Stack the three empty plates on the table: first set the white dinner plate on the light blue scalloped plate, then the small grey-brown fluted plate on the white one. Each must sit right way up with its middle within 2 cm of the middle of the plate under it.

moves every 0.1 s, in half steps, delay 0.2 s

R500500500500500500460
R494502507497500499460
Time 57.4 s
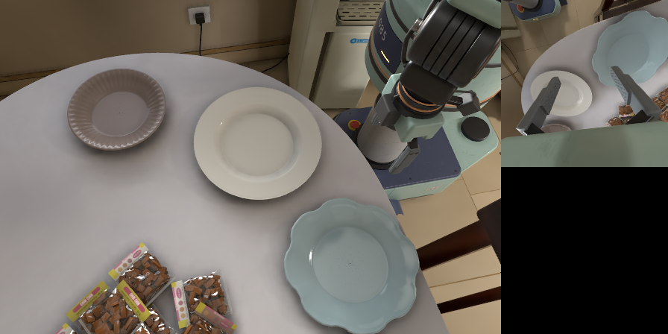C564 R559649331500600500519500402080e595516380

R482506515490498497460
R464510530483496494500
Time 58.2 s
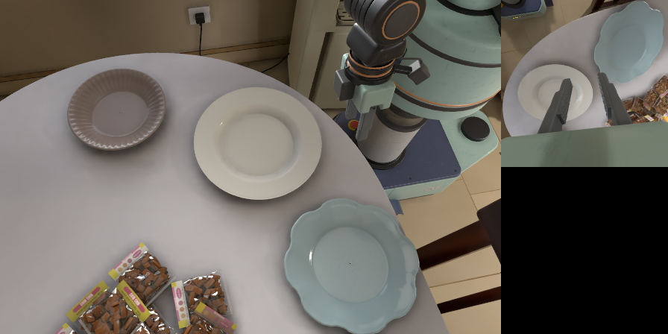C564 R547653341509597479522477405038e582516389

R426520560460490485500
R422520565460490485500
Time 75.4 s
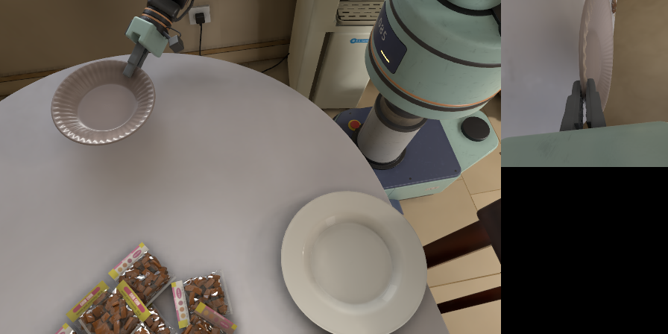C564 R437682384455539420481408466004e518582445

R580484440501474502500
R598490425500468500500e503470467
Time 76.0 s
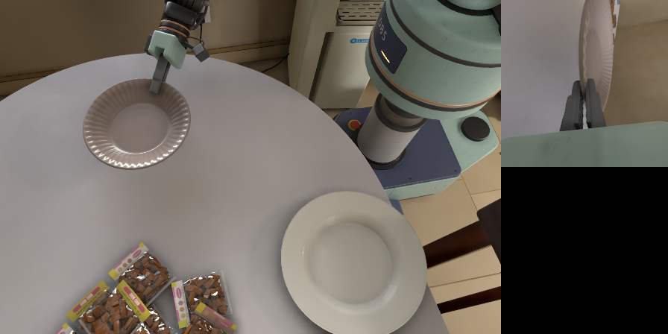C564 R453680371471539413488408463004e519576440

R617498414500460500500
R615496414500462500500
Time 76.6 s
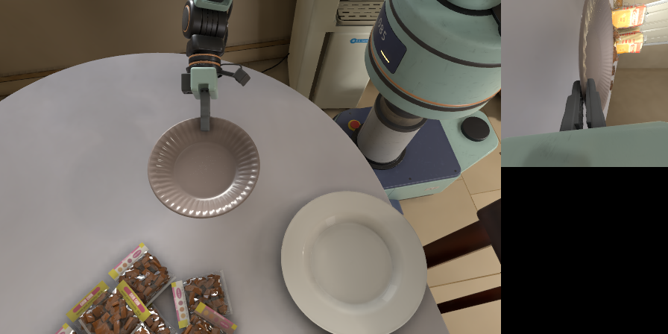C564 R485679347505540409503409460004e519572429

R617498418500460500500e508494424
R615496419500462500500e510494424
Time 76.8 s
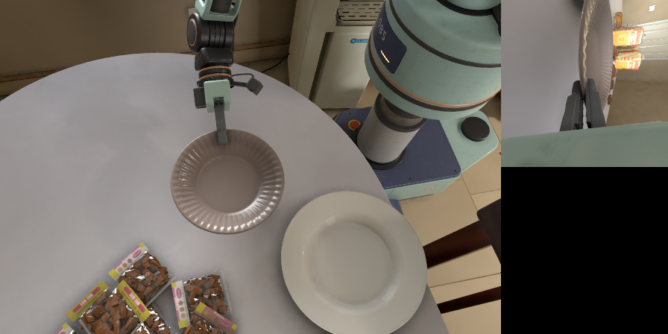C564 R495679339515541410507409460004e519571424

R617498418500462500500
R617496420500462500500
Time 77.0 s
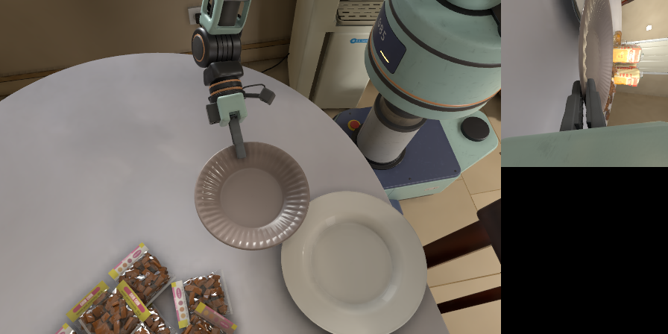C564 R504679332526541412512409461004e519571418

R618496422501462502500
R612498422503462501500
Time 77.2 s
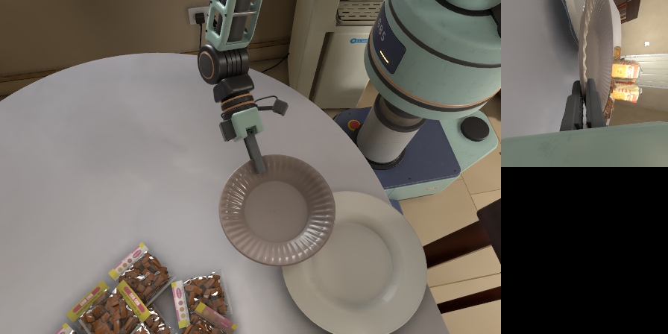C564 R514679325536541416517409462004e520571411

R606502424503464501500
R593516433506470504500
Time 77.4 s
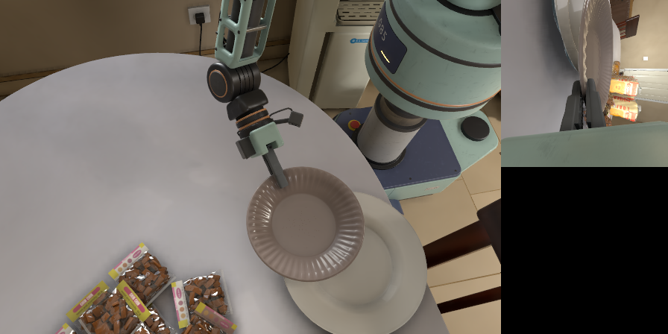C564 R525679318545542421521409464004e522571404

R580528446508478505500
R556534462509486507500
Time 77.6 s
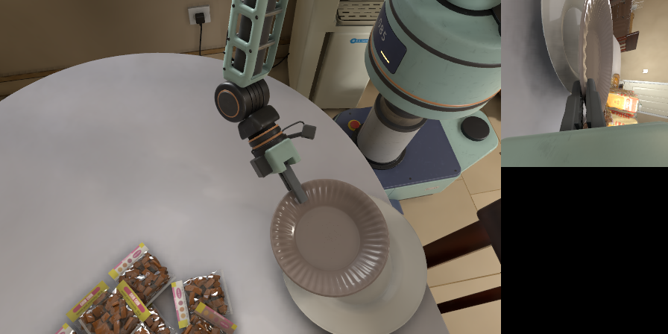C564 R533680312553543427526410465004e524571397

R539534473508492505500
R519528487506496504500
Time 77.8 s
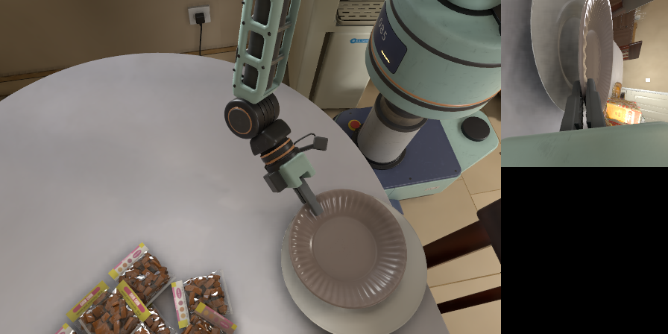C564 R540682307556546431530411464004e526572391

R509522495503500503500
R502514499
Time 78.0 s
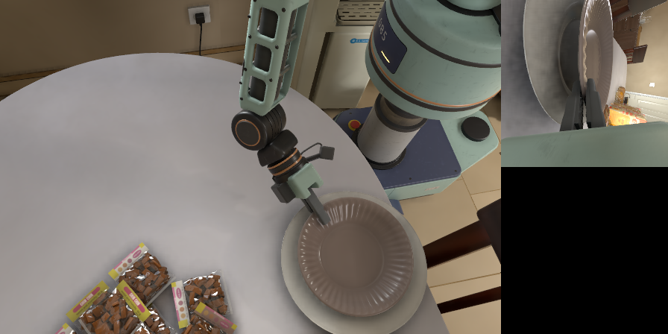C564 R542685305557549433532413463004e527573387

R500506500
hold
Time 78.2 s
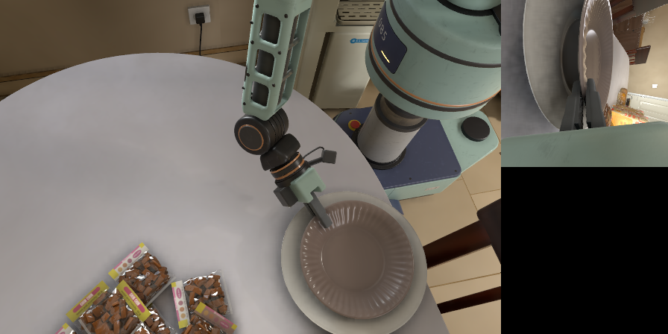C564 R543687305557550435533414462004e527574386

hold
hold
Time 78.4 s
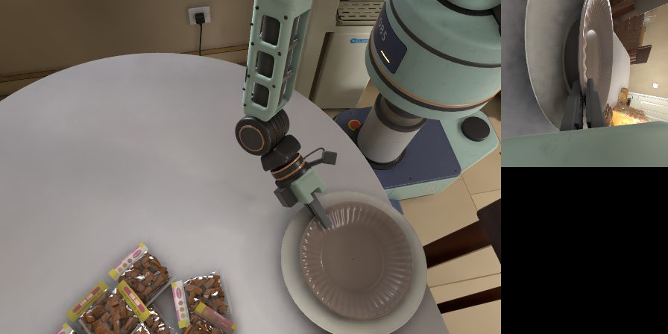C564 R543688305556551434533414462004e527574385

hold
hold
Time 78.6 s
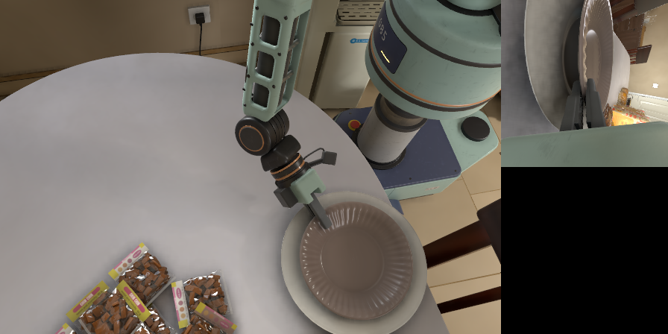C564 R543688304556551434533414462004e527574385

R499498503
hold
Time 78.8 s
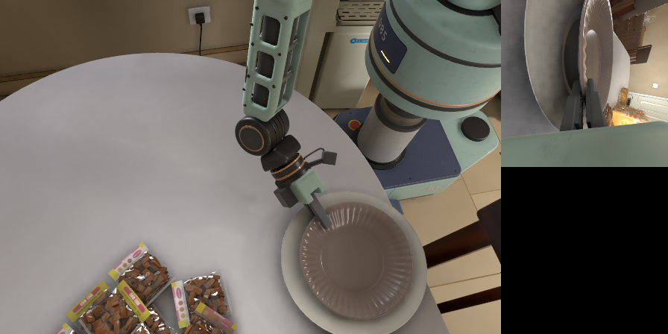C564 R543688304556551434533414462004e527574385

hold
hold
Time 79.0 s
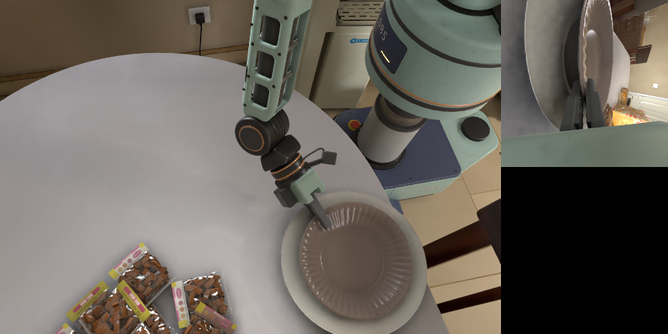C564 R543688305556551434533414462004e527574385

hold
R501498502500498500510
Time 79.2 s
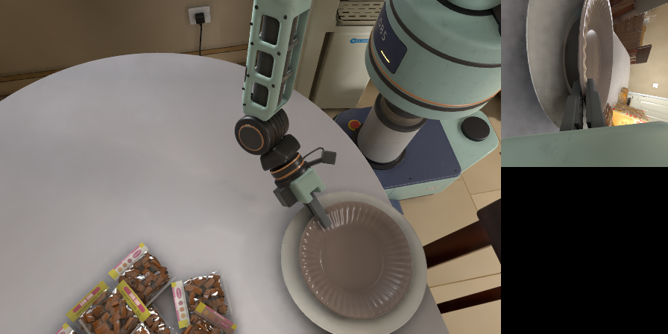C564 R543688305556551434533414462004e527574386

R501498502500498500507
hold
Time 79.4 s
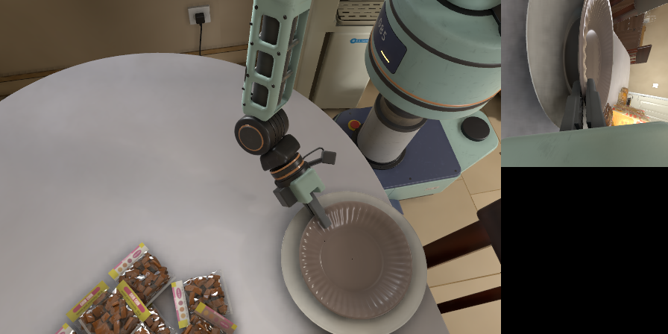C564 R543688305556551434533414462004e527574386

hold
R502498499
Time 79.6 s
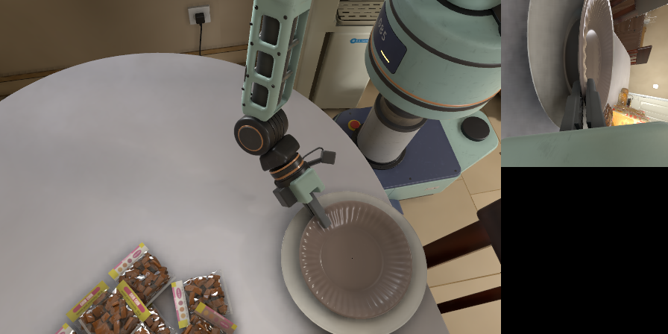C564 R543688305556551435533414462004e527574385

hold
R499500503
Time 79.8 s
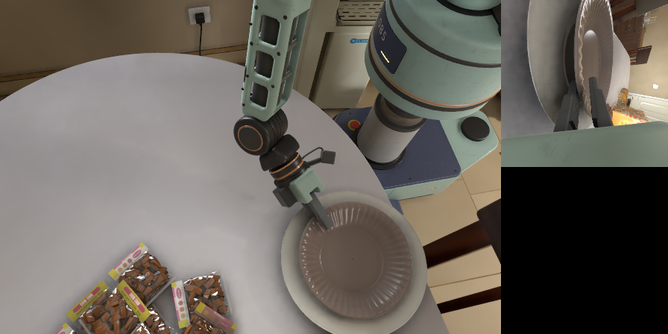C564 R543688305557551435533414462013e527574385

R495498508503502503500
R489496517506502504500
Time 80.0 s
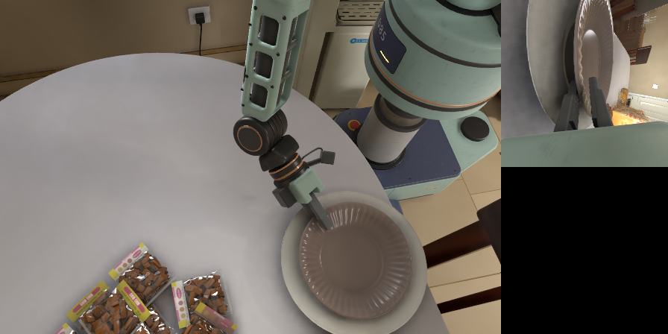C564 R543688305557551435533414462013e527574385

R484490525507500506500
R474488533e507476506
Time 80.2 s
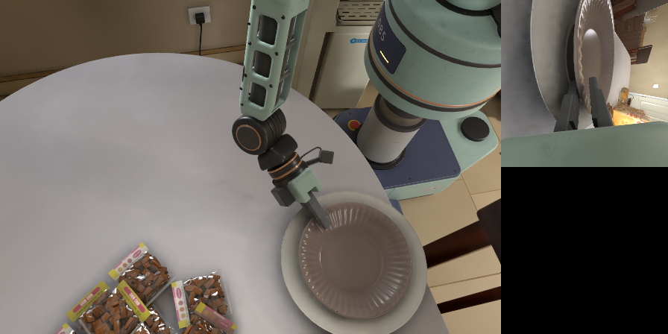C564 R542688306556551435534414461013e527574386

R464484541
R458478548
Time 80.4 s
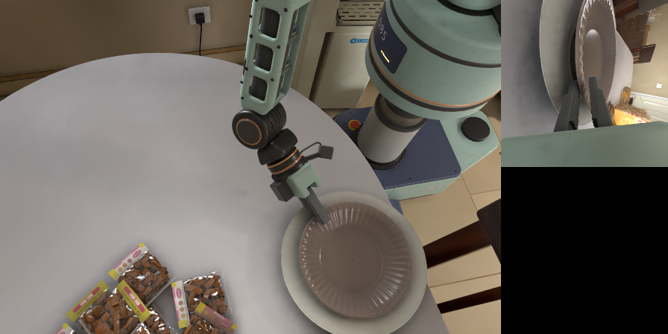C564 R541687308555554436535416459013e527572386

R454470549
R457456550
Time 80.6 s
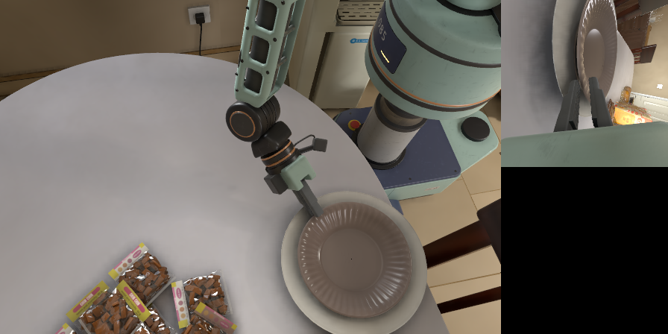C564 R538686312555554436535416459013e528570387

R458442548
R462420542500500500540
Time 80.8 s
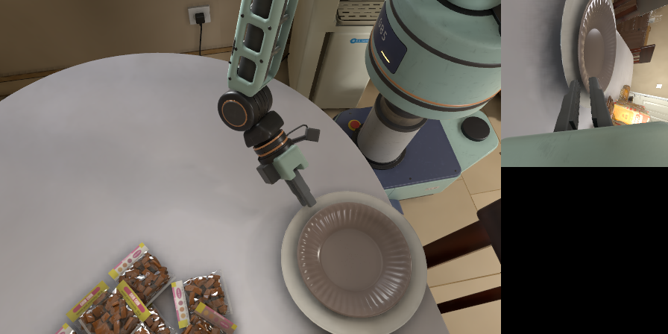C564 R534683316555554437536416459013e528568389

R470402535500500500540
R476394528500500500540
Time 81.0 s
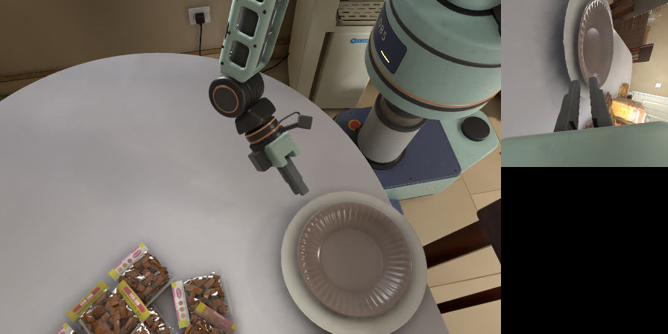C564 R531680319555554436536416459013e528565392

R483398523500500500540
R487414518500500500540
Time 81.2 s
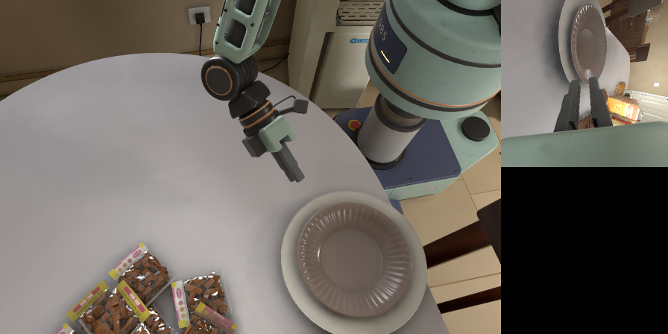C564 R528670322555554436536416459013e530559395

R490436512502500499540e526456507
R494460507500500500530e518474502
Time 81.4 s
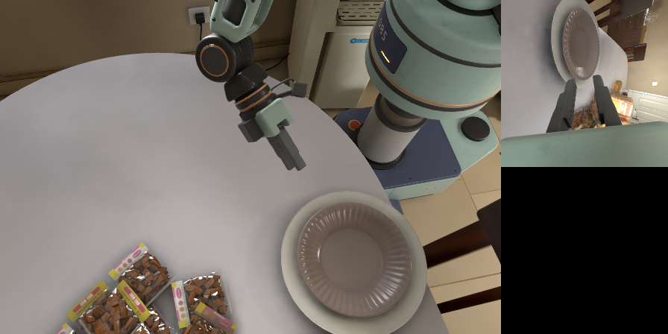C564 R526661324554555436536416459036e533552398

R497480503
hold
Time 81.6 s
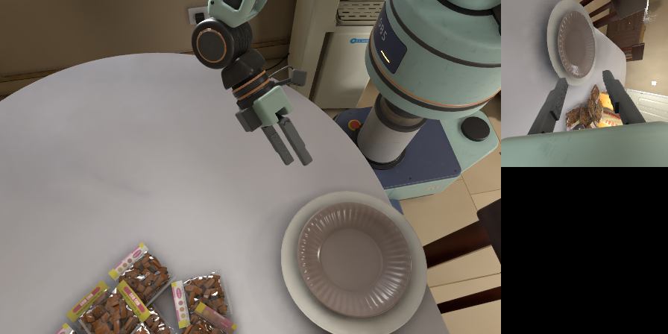C564 R525656326554555436536416458053e535548400

hold
hold
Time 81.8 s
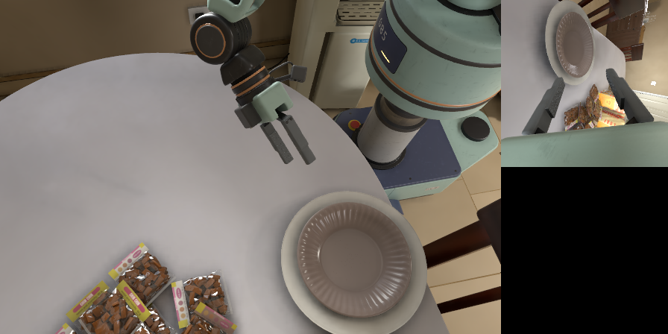C564 R525655326554555436536416459076e537546399

hold
hold
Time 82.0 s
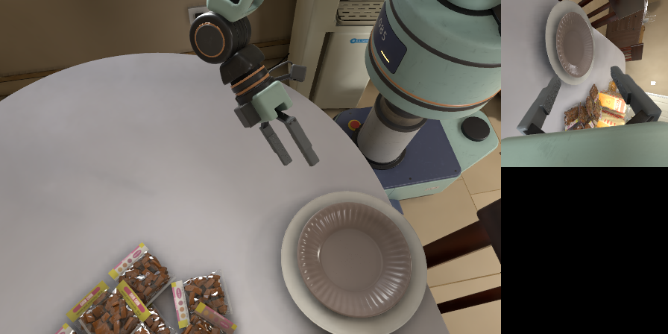C564 R525654326554555436536416459080e537546399

hold
hold
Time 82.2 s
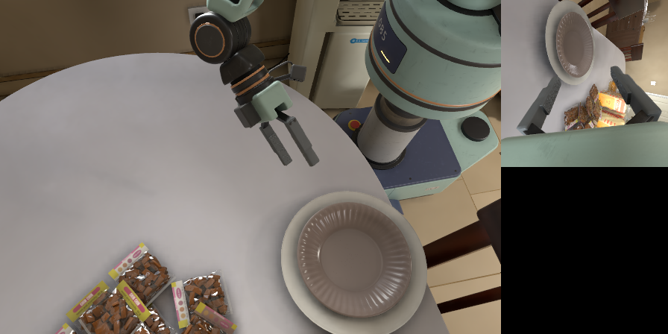C564 R525655326554554436536416459080e537546399

hold
R502500499
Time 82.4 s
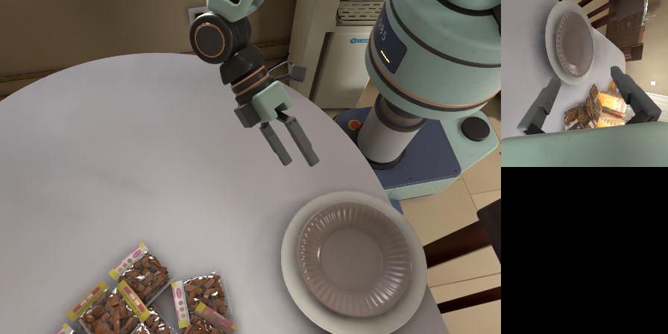C564 R525655326554554436536416459080e537546399

R504498499
hold
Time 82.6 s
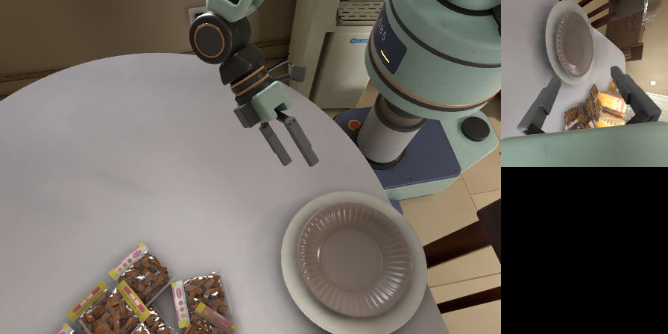C564 R525655326554554436536416459080e536546399

R502498499
hold
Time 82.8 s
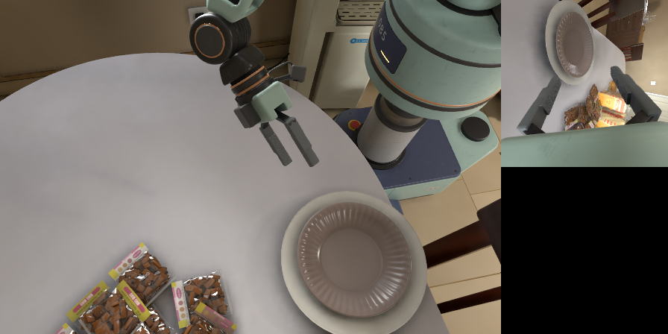C564 R525655326554554436536416459080e536546399

hold
hold
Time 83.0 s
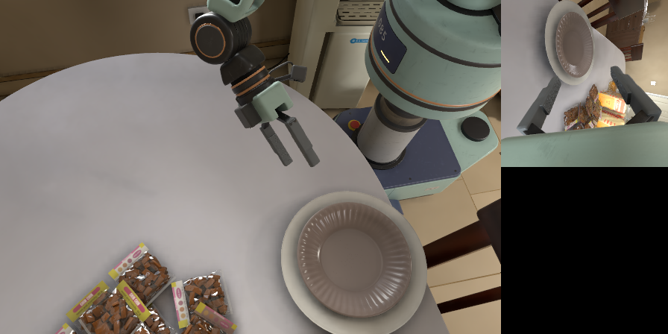C564 R525654326554554436536416459080e537546399

hold
hold
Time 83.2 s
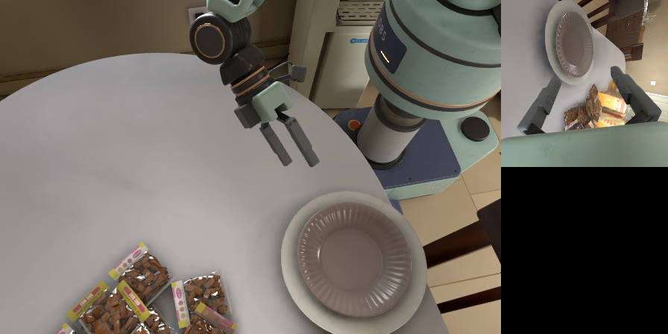C564 R525654326554554436536416459080e536546399

hold
hold
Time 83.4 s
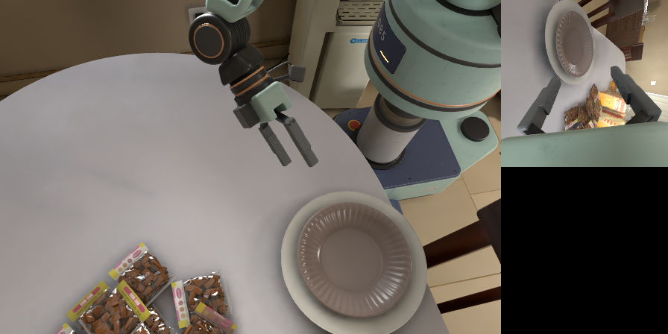C564 R525655326554554436536416459080e536546399

R504498500
R501500502
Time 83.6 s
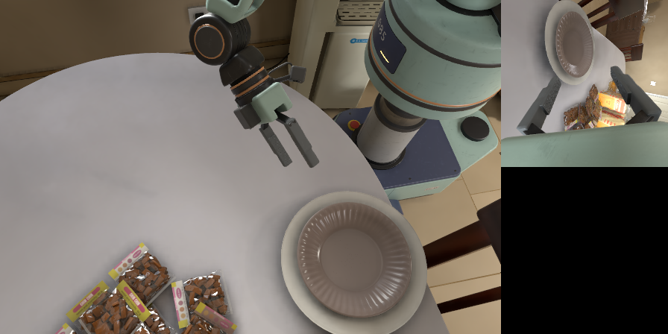C564 R525654325555554436536416459080e536546399

R498500501
R496500501
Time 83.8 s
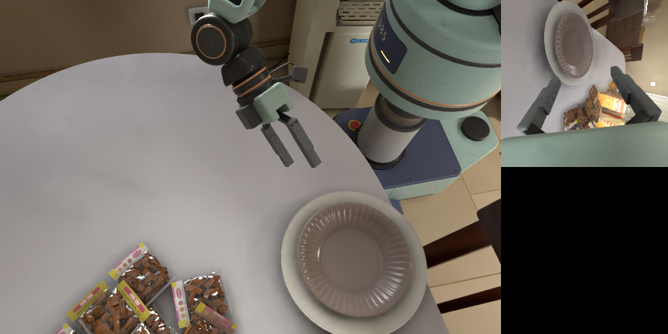C564 R526654325555555436536416459080e537546399

hold
hold
